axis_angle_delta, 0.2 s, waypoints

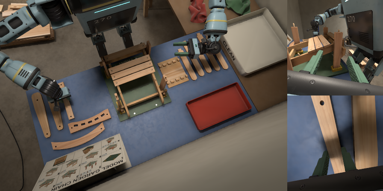R 352 -412 21, 1 0 -100, 1 -100 0, 31. L 352 276 173, -35 -94 -2, -92 34 -19, 60. Base. Camera 782 -126 1112, -25 13 -96, 38 93 3

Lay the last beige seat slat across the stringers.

right position: 0.1 0.8 2.9; rotation: 0.01 0.28 0.96 1.6; gripper: 0.0
left position: 0.0 0.0 0.0
base: 0.0 0.0 0.0
